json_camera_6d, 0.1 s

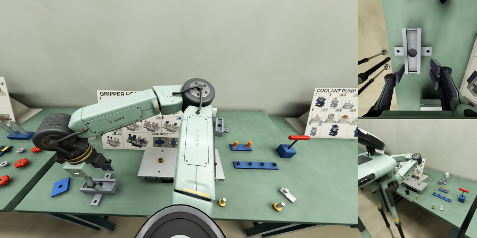R -283 216 444, 1 76 65, 3 -65 76, 60. Base. Head 1 41. Camera 536, 0 -76 -65
{"arm": {"position": [-0.283, 0.216, 0.444], "rotation": [-1.000, -0.012, 0.029, 0.030, -0.653, 0.757], "gripper": 0.060}, "base": [0.000, 0.000, 0.000], "head": [0.025, 0.714]}

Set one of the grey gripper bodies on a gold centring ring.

{"arm": {"position": [-0.306, 0.227, 0.440], "rotation": [-1.000, -0.019, 0.022, 0.029, -0.653, 0.756], "gripper": 0.060}, "base": [0.000, 0.000, 0.000], "head": [0.026, 0.714]}
